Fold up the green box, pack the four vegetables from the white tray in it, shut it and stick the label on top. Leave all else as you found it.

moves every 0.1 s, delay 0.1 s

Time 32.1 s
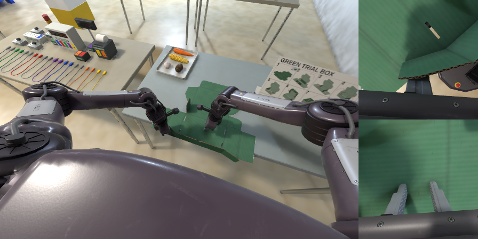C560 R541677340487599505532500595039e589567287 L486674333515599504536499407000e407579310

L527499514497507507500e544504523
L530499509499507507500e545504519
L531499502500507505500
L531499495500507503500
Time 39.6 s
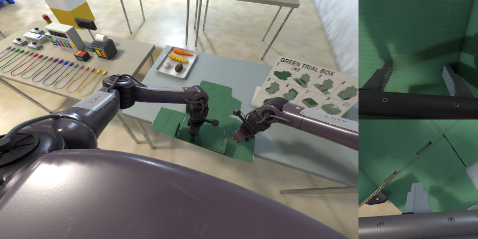C560 R574667317492600506581503558000e620559260 L525677331504600499465500406085e453583323

R539502538519476521500
R535505537519477520500
R526512533515483515500
R516519526509489509500
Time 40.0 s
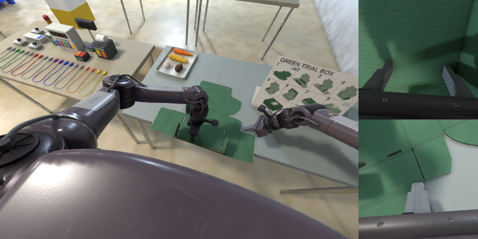C560 R591666331460589521559507580000e623562254 L524677331504600499465500406085e453583324

R506518517504495504500
R500513510
R498507504
hold
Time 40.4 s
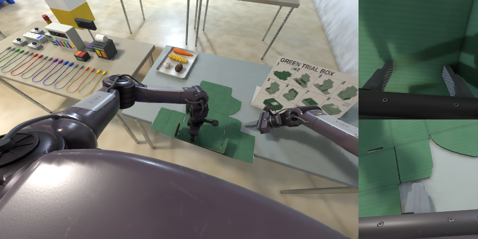C560 R598674341446581525546504589000e615570263 L524677330504600499465500406085e453583323

hold
hold
R499499501500499500500 L499507498499499499500
R499499503500498500500 L498507498500499499500
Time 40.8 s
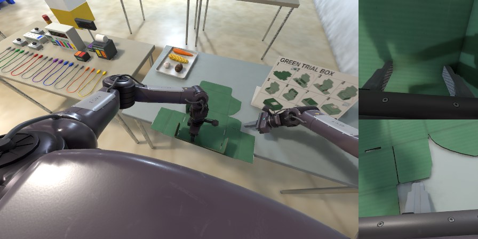C560 R598674342446581525546504588000e615571264 L524677331504600499465500406085e453583323

R498500504500498500500 L498506497502497498500
R498500503500498500500 L498505497505496497500
L498505497510497495500
L499504497514498494500
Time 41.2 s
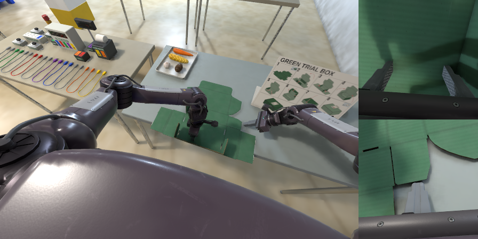C560 R597675343445581523544504590000e612571266 L524677330506600502467504406085e450583323

L499504497515498494500
R499499499 L499504497515499494500
L499504498516499493500
R498500500 L499504498515499494500e491501499
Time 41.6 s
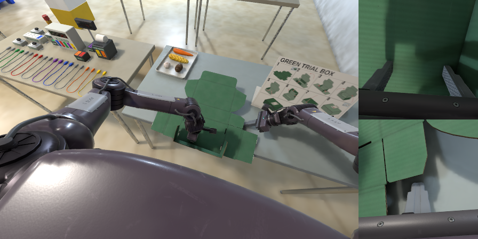C560 R597674343445581523544504590000e613571266 L524676330514595528469531410085e444584323

R496500501 L499505499510499496500
R492500502 L499505500506499497500
R485501504 L499505500503499498500
R481501506
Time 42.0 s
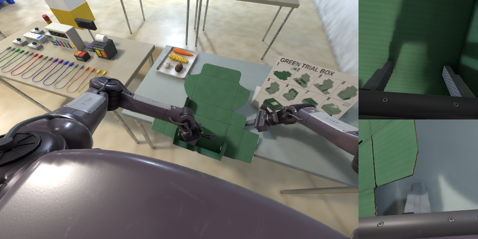C560 R596674344445581523544504590000e612571267 L524676330519589541471544415085e441584322

R482499506500501499500 L499506500497499500500
R485496504 L500507501492499501500
R490493503501502500500 L500508501486499504500
R493491502501502500500 L500509501481499506500
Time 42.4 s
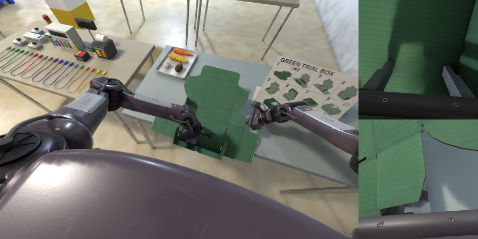C560 R588674346446581524545503589000e612572267 L524676330517593534471537412085e442584322

R494489502501502500500e505492497 L500510501479500506500
R493486503501503499500 L499510500480500506500
R488484504499505497500 L499509500485500504500
R483482505498506495500 L499509499491500502500
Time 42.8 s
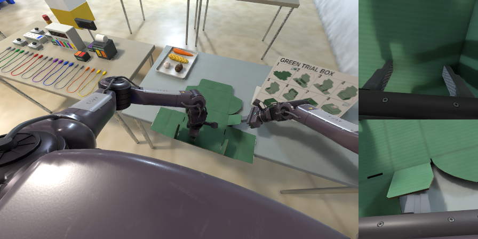C560 R585669348449581527549502587000e615568265 L524677330506600504469505405085e449584323

R477484506498505494500 L499508499
R474488508497505493500 L499508499500499499500
R472495509496506492500
R472501510496506493500
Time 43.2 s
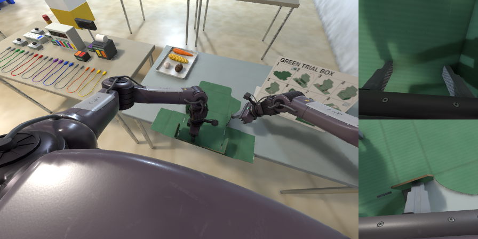C560 R577663350458586528555500583000e615564266 L524677330504600499469500405085e452584323

R473508509496505493500
R476513508496505493500
R479517506495505493500e474506522
R483520505495505494500e473507520
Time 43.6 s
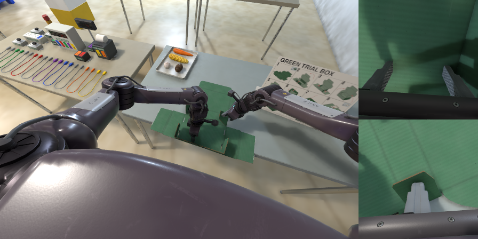C560 R564667355471592525563498578000e608566274 L524677330505600499469500405085e452584323

R489519504496504495500
R494516502497503496500
R497510500
R498506499499501499500
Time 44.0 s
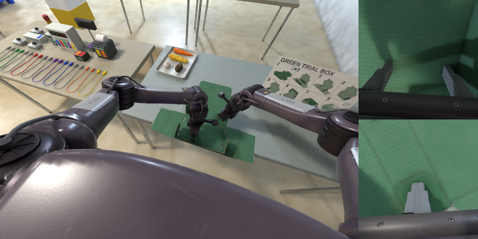C560 R560674356480596521567498574000e598569281 L525677330505600499469500405085e452584323

hold
R499504499
R500498499501499502500
R503490498503497504500
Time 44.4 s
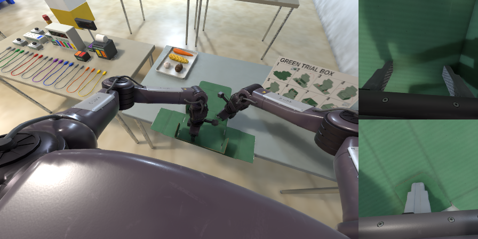C560 R560675357480596521568498574000e597569282 L525677330505600499469500405085e452584323

R511475495505495507500
R519463493506494508500
R525462492505496508500
R525468492503500507532e524484479
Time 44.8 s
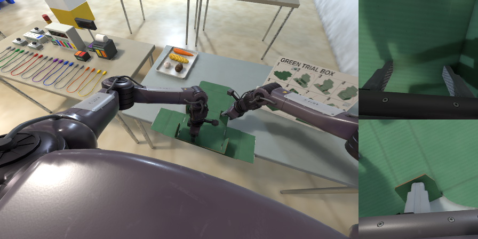C560 R565665354471592525563498578000e608565274 L525677330505600499469500405085e452584323

R519479497498512504500e513489487
R512489501493525500500
R506495503489533498500
R503497504487537496500
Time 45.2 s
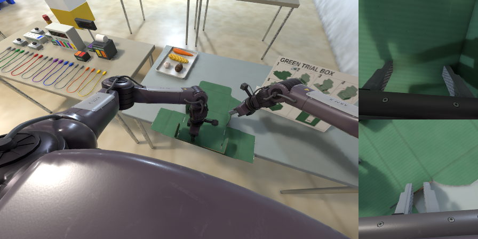C560 R574655353473592529580505560025e615560268 L524677330505600499469500405085e452584323

R502499504486539496500
R502498504487539496500e475501526
R502498503487538495500e471499526
R501497503488536496500
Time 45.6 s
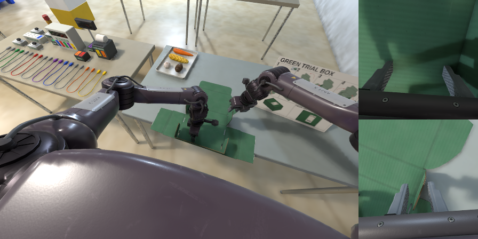C560 R575654355493598520600506504032e607561275 L524677330505600499469500405085e452584323

R500499501491527497500
R501499500494516498500
R501499500497508499500
hold
